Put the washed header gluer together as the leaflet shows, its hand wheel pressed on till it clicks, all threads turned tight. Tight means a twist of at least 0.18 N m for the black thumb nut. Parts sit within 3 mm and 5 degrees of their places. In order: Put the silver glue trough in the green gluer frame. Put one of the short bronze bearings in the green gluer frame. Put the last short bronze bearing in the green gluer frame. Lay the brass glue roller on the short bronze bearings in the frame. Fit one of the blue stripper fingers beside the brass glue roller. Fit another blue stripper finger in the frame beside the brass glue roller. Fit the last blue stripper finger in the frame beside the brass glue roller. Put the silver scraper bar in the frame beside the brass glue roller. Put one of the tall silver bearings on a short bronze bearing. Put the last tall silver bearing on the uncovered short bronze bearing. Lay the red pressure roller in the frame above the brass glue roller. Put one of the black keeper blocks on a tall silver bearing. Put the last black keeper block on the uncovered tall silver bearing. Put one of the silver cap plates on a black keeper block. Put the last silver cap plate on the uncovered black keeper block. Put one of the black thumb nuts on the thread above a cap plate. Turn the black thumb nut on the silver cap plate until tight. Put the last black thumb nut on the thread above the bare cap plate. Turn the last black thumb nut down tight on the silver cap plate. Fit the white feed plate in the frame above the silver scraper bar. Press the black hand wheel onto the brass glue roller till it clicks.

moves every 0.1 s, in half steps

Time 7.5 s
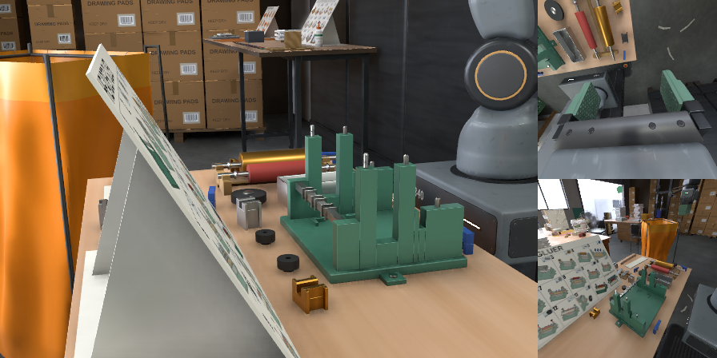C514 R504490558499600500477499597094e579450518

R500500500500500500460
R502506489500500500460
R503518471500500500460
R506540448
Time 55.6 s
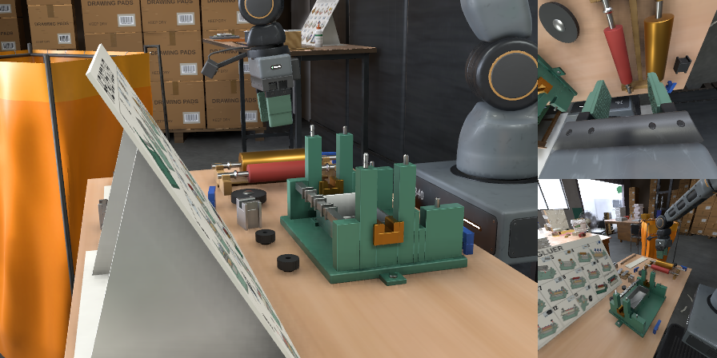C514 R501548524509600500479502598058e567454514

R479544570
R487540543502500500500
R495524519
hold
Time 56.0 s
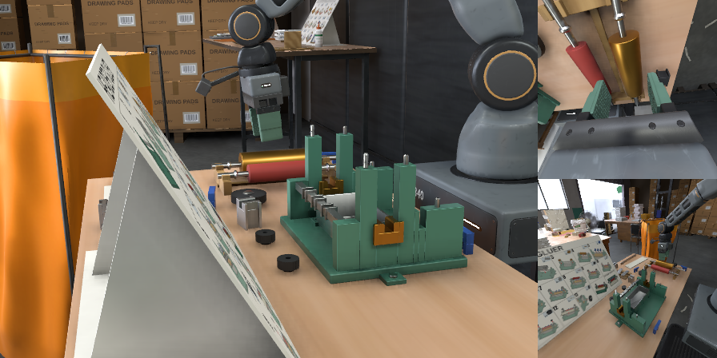C514 R498555535510599501479501598058e560457518

hold
R498502500
R498502500
hold
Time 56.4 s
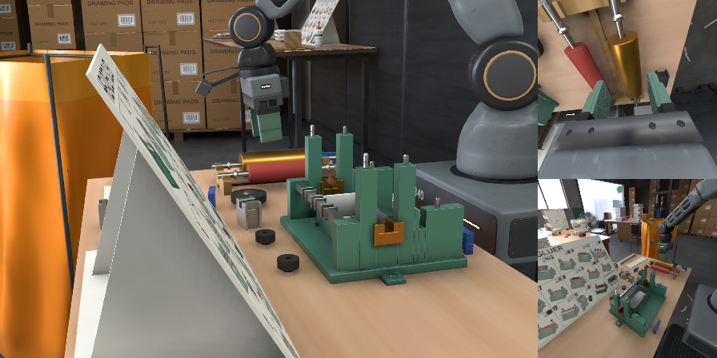C514 R498556535510599501479501598058e560457518

hold
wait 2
R498516502502500502500
R496534503
R496548501
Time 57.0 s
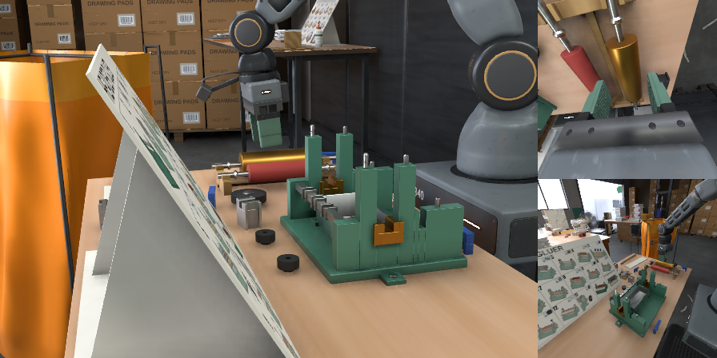C514 R497559535509600502479500598058e558458518

R498552500
R500542500
R500528502
R500514500
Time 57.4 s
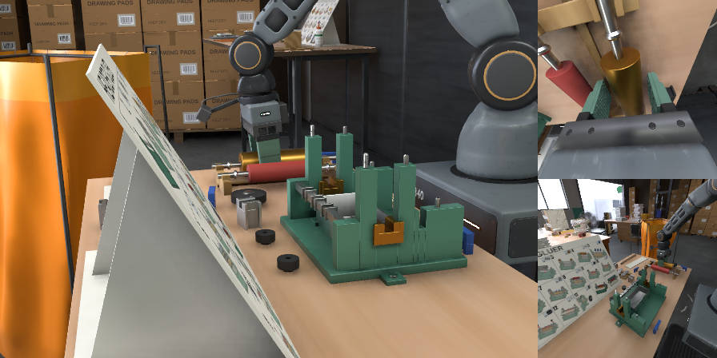C514 R497568536510600502479500598058e553461520

R500504500
hold
R500498500502500500474
R500500500
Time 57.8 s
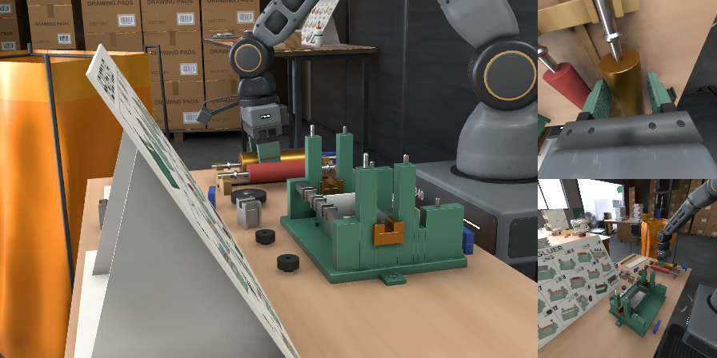C514 R497568536510600503479499598058e553462520

hold
hold
hold
hold
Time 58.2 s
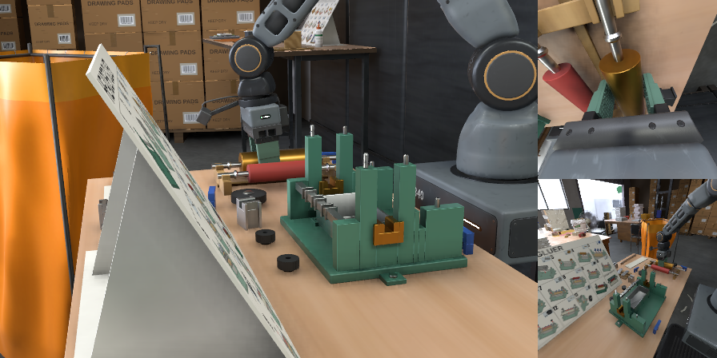C514 R497568536510599503479499598043e553462520

hold
hold
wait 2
R500480500
R502456498500498500500
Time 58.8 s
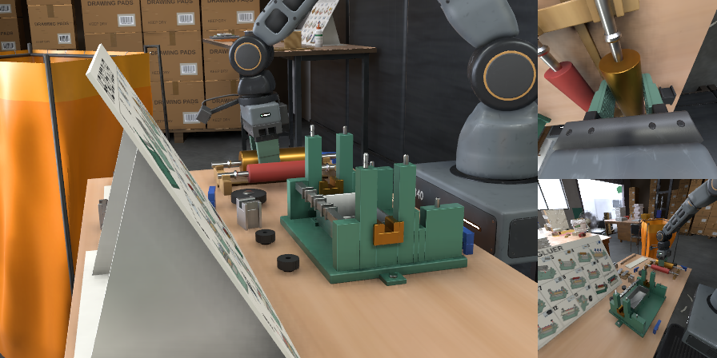C514 R497566536510599503479499598043e553461519

R504426485500488500500
R509406466500476500500
R516404439500466500500
R525414417498458500500
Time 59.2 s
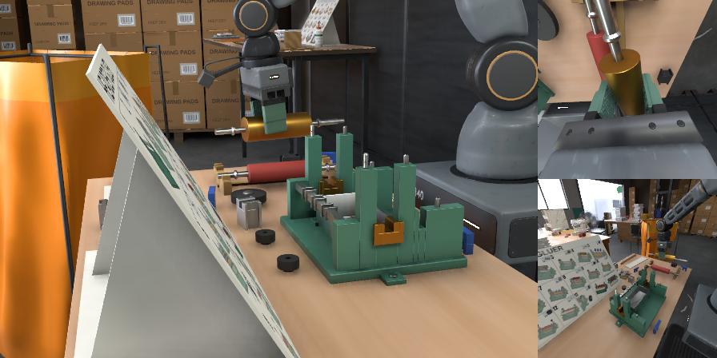C514 R500549526508600505460499592043e564455515

R528428400498450500500
R531440394500446498500
R534448387500442498500
R534454385500442500500
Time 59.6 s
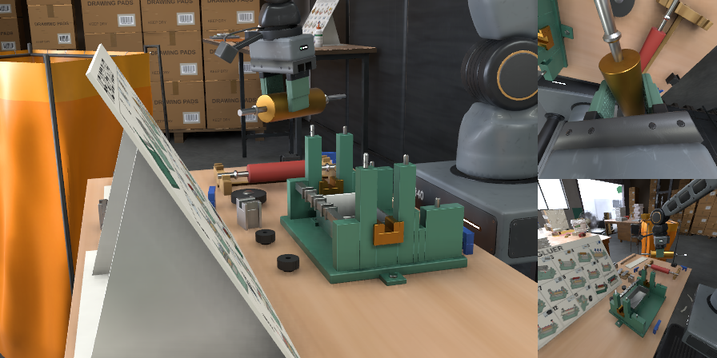C514 R507537504506600508427499569043e578450508

R534462383500440500500
R533468381500440498500
R535474379500440498500
R535478379498440500500
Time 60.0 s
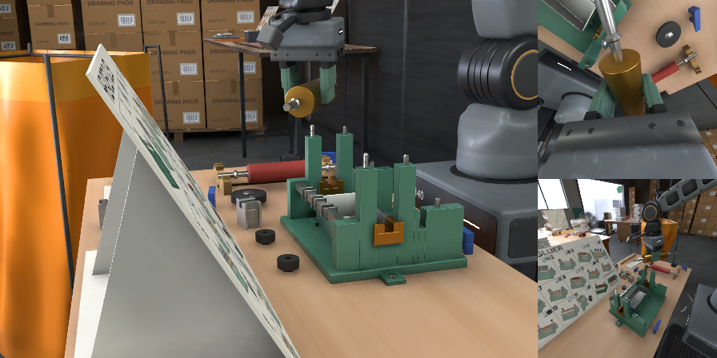C514 R515532478502599510405499531043e585449505

R535484379498442500500
R535492379500446498500
R535506379500450498500
R534518385500456500500
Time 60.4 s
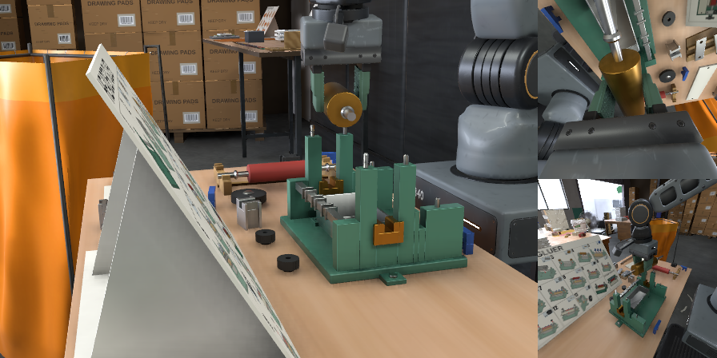C514 R523532453499599510400500493043e583450500

R526532409500466500500
R518544436500474500500
R509554468498486500500
R504556489500494500500
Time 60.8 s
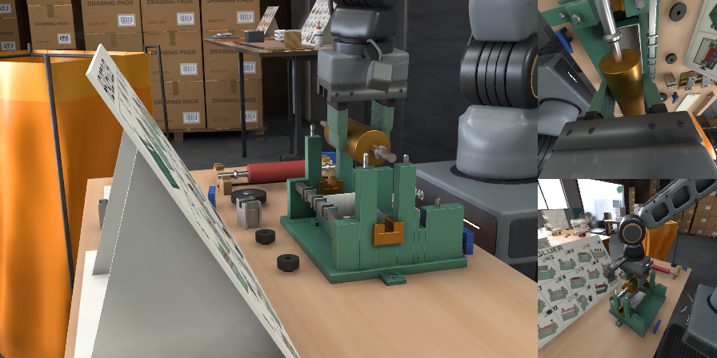C514 R526542442498600509402500478043e579452492

R500554500
R498554500
R500548500
R500540500
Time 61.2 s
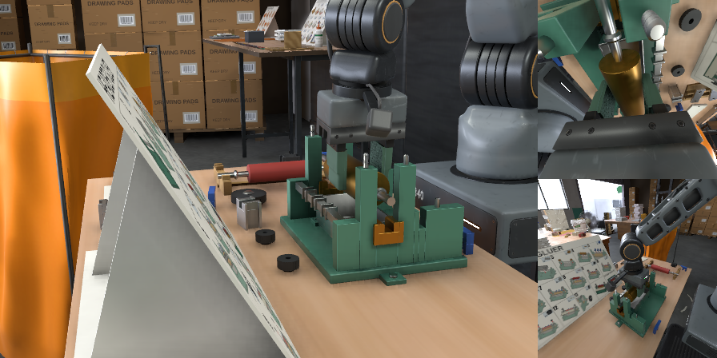C514 R526554442498599510403500477043e574454487

R500520502
R500502502
hold
hold
hold
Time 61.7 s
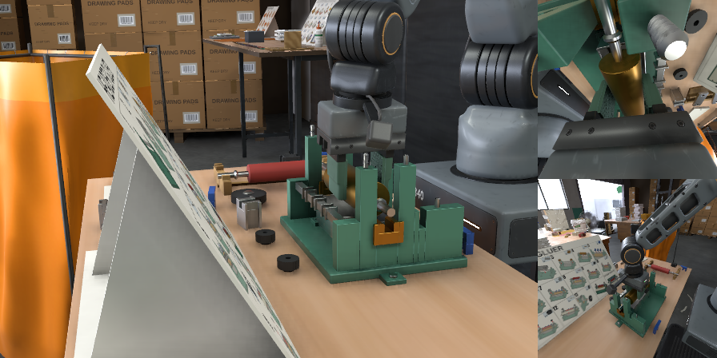C514 R526556442498599510403500478043e573455486

R500496500
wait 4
R498498500
R498500500
R498502500
R500500500500500502500
